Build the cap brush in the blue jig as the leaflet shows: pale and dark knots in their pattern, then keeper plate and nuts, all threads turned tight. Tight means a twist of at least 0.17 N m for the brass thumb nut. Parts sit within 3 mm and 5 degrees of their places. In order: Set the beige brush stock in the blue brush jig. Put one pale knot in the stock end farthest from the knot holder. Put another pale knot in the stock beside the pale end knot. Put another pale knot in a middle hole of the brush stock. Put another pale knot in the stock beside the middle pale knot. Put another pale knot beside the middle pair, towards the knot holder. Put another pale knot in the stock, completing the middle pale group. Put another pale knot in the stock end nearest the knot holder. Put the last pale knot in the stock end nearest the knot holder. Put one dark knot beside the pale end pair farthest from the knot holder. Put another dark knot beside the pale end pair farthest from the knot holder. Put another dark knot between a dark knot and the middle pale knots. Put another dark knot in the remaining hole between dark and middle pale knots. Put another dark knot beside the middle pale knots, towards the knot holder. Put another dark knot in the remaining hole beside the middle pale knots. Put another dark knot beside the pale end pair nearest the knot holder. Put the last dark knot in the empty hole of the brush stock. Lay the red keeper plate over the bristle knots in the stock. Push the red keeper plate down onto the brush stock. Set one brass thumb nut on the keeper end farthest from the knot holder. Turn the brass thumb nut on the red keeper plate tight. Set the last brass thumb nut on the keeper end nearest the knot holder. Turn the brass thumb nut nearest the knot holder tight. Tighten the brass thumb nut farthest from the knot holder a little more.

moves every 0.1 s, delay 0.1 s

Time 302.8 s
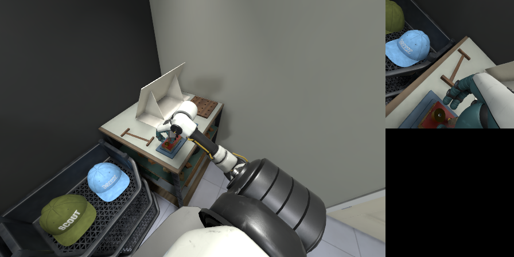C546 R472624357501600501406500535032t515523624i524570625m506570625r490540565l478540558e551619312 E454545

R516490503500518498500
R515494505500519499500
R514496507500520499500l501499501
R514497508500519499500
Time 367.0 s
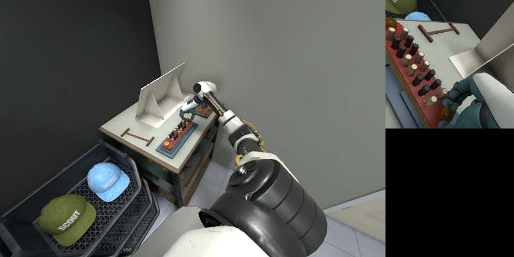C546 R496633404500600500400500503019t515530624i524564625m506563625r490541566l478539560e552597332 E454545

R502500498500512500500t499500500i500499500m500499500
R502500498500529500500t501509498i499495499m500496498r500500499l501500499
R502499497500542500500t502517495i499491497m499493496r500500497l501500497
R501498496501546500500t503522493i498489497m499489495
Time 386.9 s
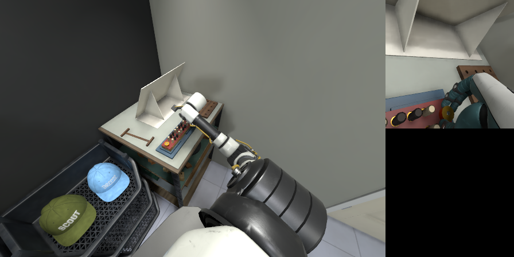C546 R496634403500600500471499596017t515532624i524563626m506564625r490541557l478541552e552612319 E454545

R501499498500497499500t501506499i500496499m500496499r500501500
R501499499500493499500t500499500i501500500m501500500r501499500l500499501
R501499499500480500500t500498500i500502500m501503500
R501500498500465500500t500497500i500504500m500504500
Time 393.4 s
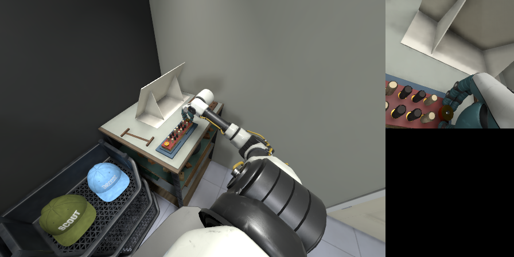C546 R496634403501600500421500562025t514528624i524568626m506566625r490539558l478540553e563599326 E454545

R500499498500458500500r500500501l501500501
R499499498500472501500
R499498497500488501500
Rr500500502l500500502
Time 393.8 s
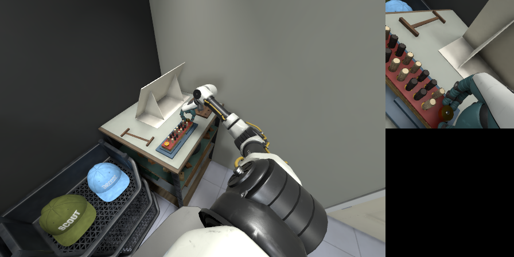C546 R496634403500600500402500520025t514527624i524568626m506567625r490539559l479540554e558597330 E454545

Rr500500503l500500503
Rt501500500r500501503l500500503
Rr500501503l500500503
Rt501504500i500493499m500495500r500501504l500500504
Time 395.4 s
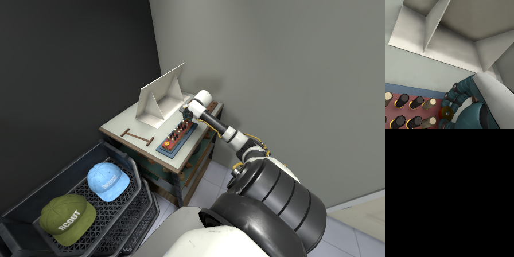C546 R496634403500600500455500590015t515532624i525563626m506562625r491540560l479540555e557609321 E454545

R501499498t502516495i497490497m500492497l500501498
Rt502514496m500493497l500501498
Rt502516495i498489496m500492497r499501498l500501498
R501499499500497500500t501509497i499493498m500495498r500500499l500500499
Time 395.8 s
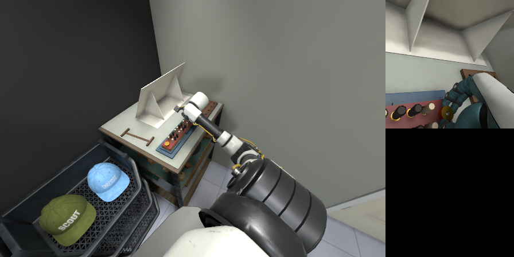C546 R496634403500600501462499592016t515532624i524564626m506562625r491541557l479541552e556610320 E454545

R501499498500494500500t500501500i500499500m500499500r500500501l500500501
R501499498500485499500t500498500i500502500m500502500
R501499498500472499500t500496500i500504500m500504500r500500501
R501500499500460500500
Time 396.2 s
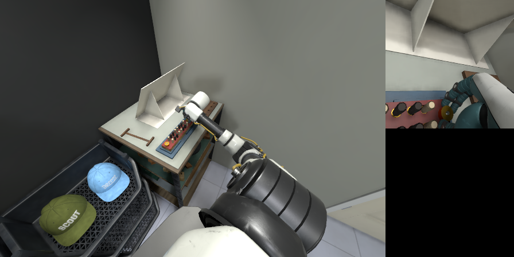C546 R496634403501600500450500586019t515530624i525566626m506563626r490541558l478541553e560606322 E454545

R501499499500456500500
R500499498500455500500i500501500m500501500
R499499498500456500500
R499499498500463501500i500501500
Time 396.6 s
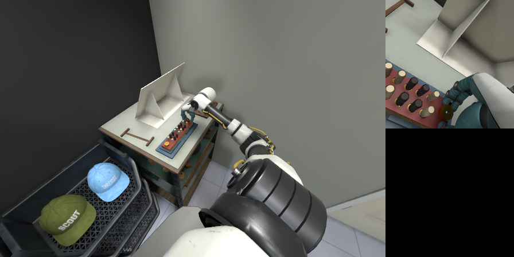C546 R497634403501600500414501551024t515528624i524568626m506566625r490541558l478541553e563599326 E454545

R499499497500479501500
Rr500500501l500499501
R501498497500499500500m500501500r500500502
Rl501499502
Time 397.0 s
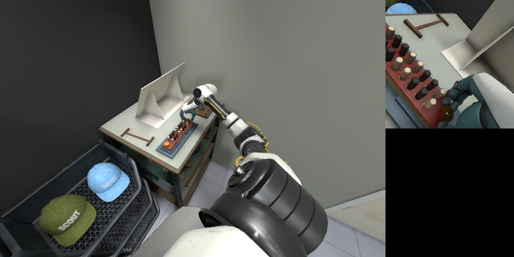C546 R496634403500600500402500519025t515528624i524569626m506566625r490541558l478540553e558597330 E454545

Ri500499500r500498503l501499503
Rt500503501i499493500m501495500r500499507l501499506
hold
R500500499t500504500i500493499m500495500l500500503
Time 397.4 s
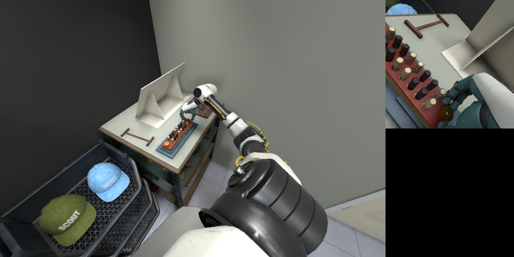C546 R496634403500600500402500519022t515529624i524565626m506565626r491540564l479539558e558597330 E454545

R500500499500501499500t500506499i500498499m500500499
Rt500507498i499495498m500496498r499500500
R501499498500501500500t501519494i498489497m500491496r500500498l500500498
Rt503529488i497483494m499485494r500500497l501500497
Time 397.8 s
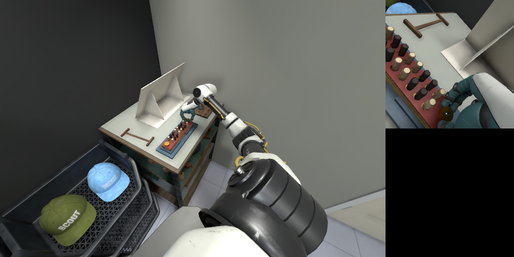C546 R496634404501600500402501519018t515531625i524563626m506563625r490540566l479539560e557597330 E454545

R501499498501501500500t503532486i497482493m499485493r500500497
R501499498501501500500i497482493r500500497l501501497
Rr500500497
R500499498500502500500r500500497l500500498
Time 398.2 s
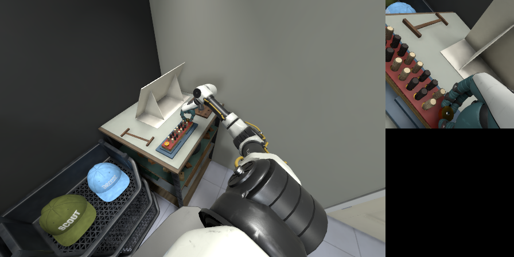C546 R496634404500600500402500520015t515532624i525562625m506561625r490540562l479540556e558597330 E454545

R500499498500507500500r500500497l500500498
R500498498500513500500
R500498498501517500500r500501497l500501498
R501499498501518500500
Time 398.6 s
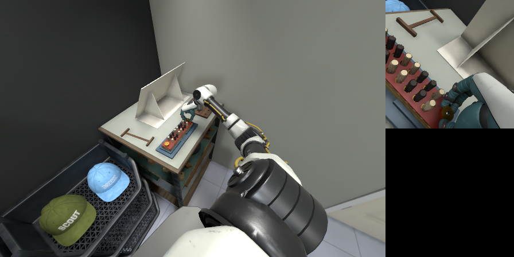C546 R496634404500600500405500532014t514533624i525562625m506562625r491540559l479540554e560598328 E454545

R501499498500518500500
R501499498500517500500t506530487r499501499l500501498
R501498498500512500500
hold
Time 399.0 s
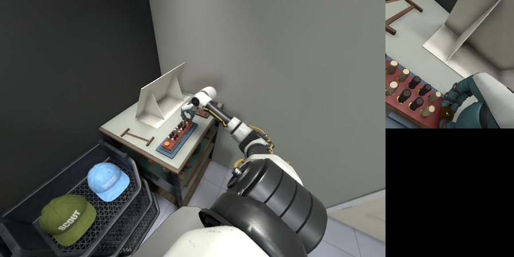C546 R496634404500600500415500553014t514533624i525562625m506562625r490541557l479541552e563599326 E454545

Rr500501499
hold
hold
R500499498501508500500
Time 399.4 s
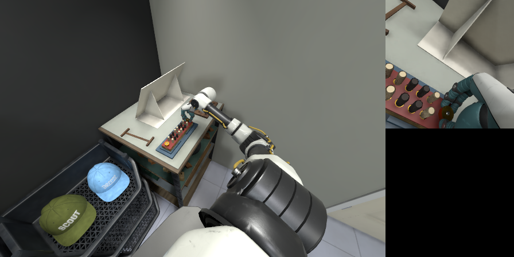C546 R496634404500600500417500555014t515533624i525562625m506562625r490542556l478541551e563599326 E454545

R500499498501515500500
R501499497500520500500
R501499498500520500500
R500499498500521500500
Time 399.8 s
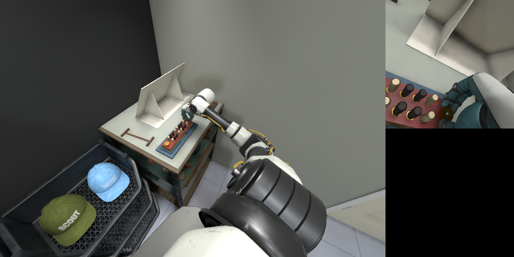C546 R496634403500600500429500571014t515533624i525562625m506561625r490542556l478541551e563601324 E454545

R500498498500521500500
R500499498500521500500i496481493m500487494r500501499
R500499498500519499500
R500498498501512499500
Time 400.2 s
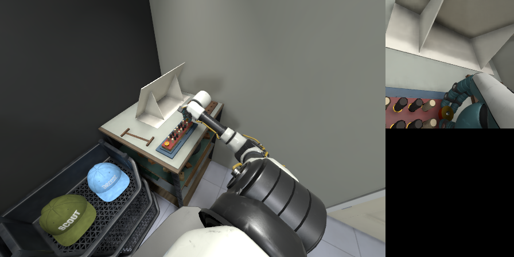C546 R496634403500600500454500589014t514532624i526561625m507562625r490543556l478541551e557608321 E454545

Rt506531486
R501499498500501500500
R501499498
hold
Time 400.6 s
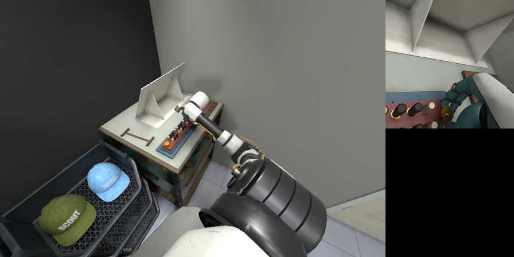C546 R496634403500600500458500591014t514533624i526561626m507562625r490543556l478541551e556609320 E454545

R500499498500499500500t506522492i496487495m499490496
R500499498500496500500t502507498i498496499m500497499
R500499498500489500500t500499500i500501500m500501500
R500499498500477500500t500497500i500503500m500503500
R500499498500465500500t500495500i501506500m500505500r500500501
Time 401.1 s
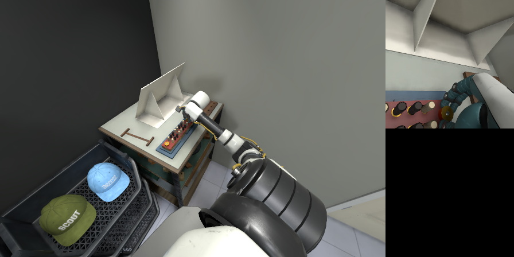C546 R496634403500600500450500586018t514530624i526563626m507563625r490543556l478541551e560606322 E454545

R500499498500459500500t500495500i499505500m500506500r500499502l501498503
R501499499500457500500t500497500i498503500m500505500r500498506l500498505
R500499499500457500500t501499500m499500500r500499504l500499504
R500499498500461500500r500499506l500499502
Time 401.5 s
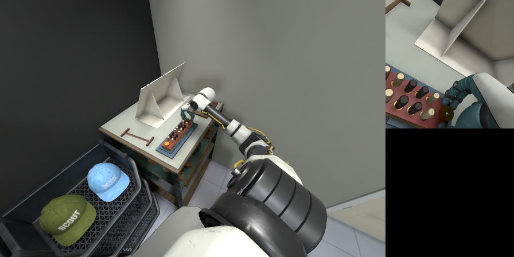C546 R496634404501600500412501547028t514526624i525568626m507570625r490541560l478539554e561598328 E454545

R499498497500475501500t501501500r500499505l500501503
R500498497500490501500i499499500
Rl500500503
Rr500500501l500500502
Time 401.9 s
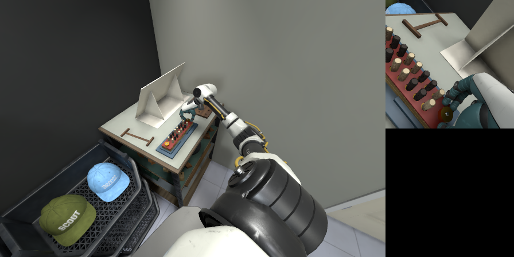C546 R496634404500600500402500519026t515527624i524567626m506567625r490540565l478540557e557597330 E454545

hold
Rl501500501
Rt500504500i500494500m500495500l501499501
hold
Rt500504500i500493499m500495500
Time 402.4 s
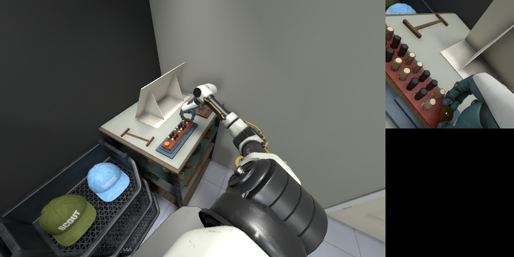C546 R496634404500600500402500520022t515528624i524565626m506565625r490540566l479539560e557597330 E454545

Rt500499500i500499499m500495500
R501500497501501499500t501507498i499494498m500497498l500500499
Rt502520493i498488496m500492496r500500497l500500498
R501499497500501500500t503529489i497483495m499488494l501500497
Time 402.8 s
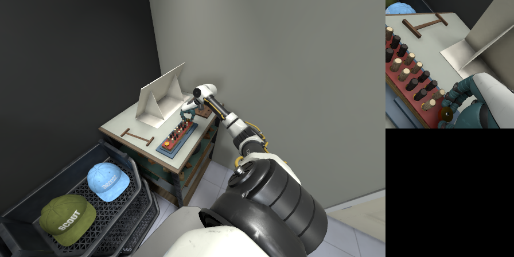C546 R496634404501600501402500520017t515531624i524563625m506562625r490540565l479539559e558597330 E454545

R501499498500501500500t502521493i498487496m500491496r500500497
R501499498500501500500r500500497l501501497
Rr500500497
R501499498500503500500r500500497l500500498
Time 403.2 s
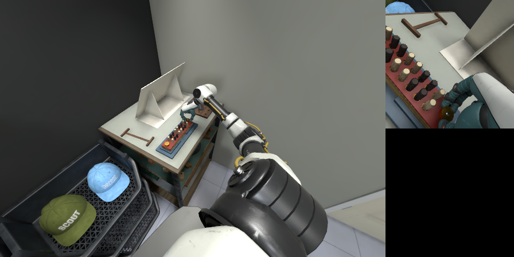C546 R496634404500600500402500521016t515531624i524562626m506562625r491540561l479540555e558597330 E454545

R501499498500508500500r500500497l500500498
R501499498501514500500
R501499498501517500500r500501497l500501498
R501499498501518500500
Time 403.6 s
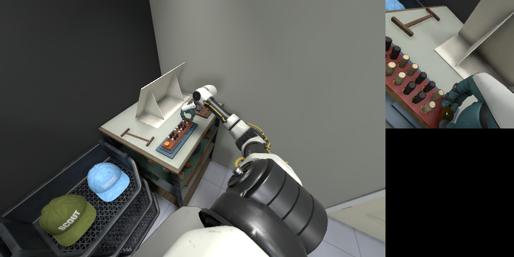C546 R496634404500600500407500536016t514532624i524562626m506562625r491540558l479540553e561598328 E454545

R501499498500518500500
R501499498500517500500t505520493r499501499l500501499
R501499498500511500500t505522492i497487495m499490496
Rt505520493i497488496r499501499l500501499
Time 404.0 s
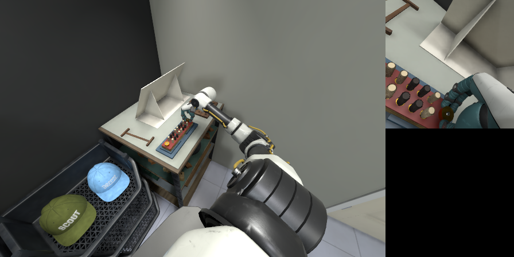C546 R496634404500600500417500555016t514532624i524562626m506562625r490541557l478541552e563599326 E454545

Rt505523491i497486495m499489495r500502499
Rt505526489i497484494m500488494
Rt506529488i497483494m500487494
R501499498501504500500
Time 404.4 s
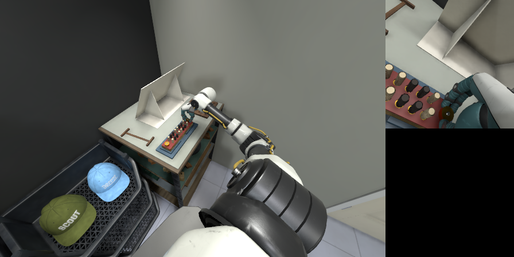C546 R496634403500600500417500556015t515532624i524562626m506562624r490543556l478542551e563599326 E454545

R501499498501512500500
R501499498500518500500i497482493
R500499498500520500500
R500499498500521500500
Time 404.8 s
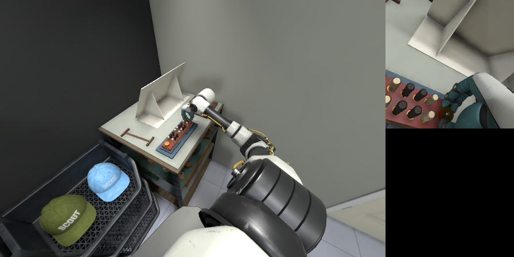C546 R496634404500600500427500569015t515532624i525562626m507562625r490543556l478542551e564601324 E454545

R500499498500521500500
R500499498500521500500
R500499498500520499500
R501499498500515499500
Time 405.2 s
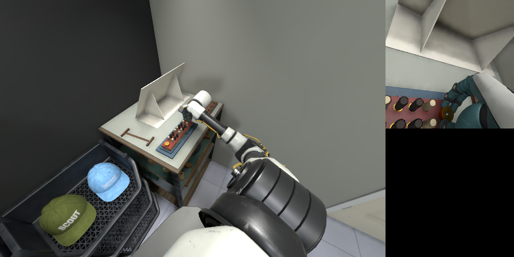C546 R496634403500600500453500588015t514532624i525561626m507562625r490543556l478542551e558608321 E454545

R501499498500508500500
Rt508529488
hold
hold
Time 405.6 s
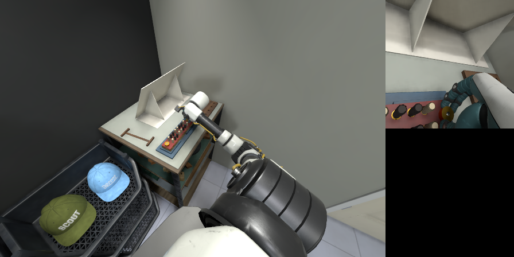C546 R496634403499600500459500591015t513532624i525561625m507562625r490543556l478542551e556609320 E454545

R500499499501496499500t506521492i497488496m499490496
R500499499501490499500t502506498i499496499m500497499
R501499499500478499500t500499500i500501500m500501500
R501499499500466500500t499497500i500503500m500504500
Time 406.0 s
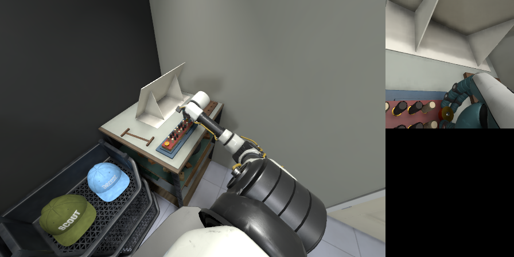C546 R496634404501600501446500584017t514530624i525562626m507562625r490543556l478542551e559606322 E454545

R501499498500459500500t499496500i500504500m500505500
R500499498500457500500
R500499498499457500500i500502500m500501500
R499499498499459501500
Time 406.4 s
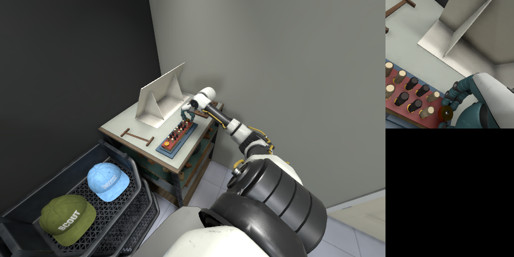C546 R496634404501600500409501542025t513527624i525566626m507567625r490543556l478542551e561598327 E454545

R499498497500473501500
R499498497501488501500
R501499497i499501500r500499502l500499503
Rt501500500r500498506
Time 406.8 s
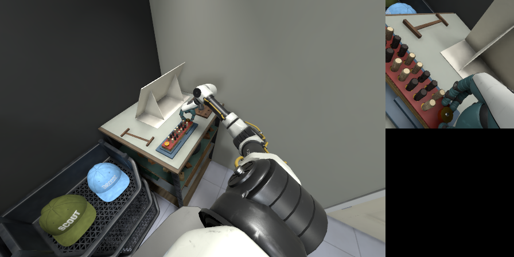C546 R496634404500600501402500519025t513527624i525567626m506566625r490543556l478541552e557597330 E454545

Rr500499504l501498506
Rt501500501r500499503
Rt501504501i500494500m500496501r500499506l501499505
hold
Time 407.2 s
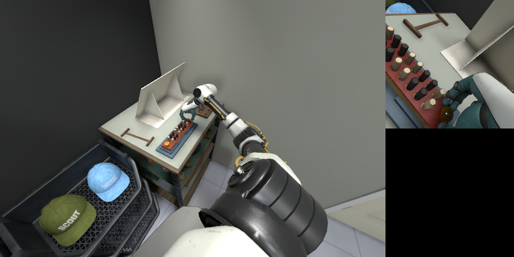C546 R496634404500600501402500519024t514527624i524567626m506566625r490541562l479539558e557597330 E454545

R501499497500501500500t501505500i500493500m500495500l500500502
Rt500501500i499499500m500494500
R501499498t501507498i499495498m500496498
R501499498500501499500t502519494i498489496m499491496r500500498l500500498
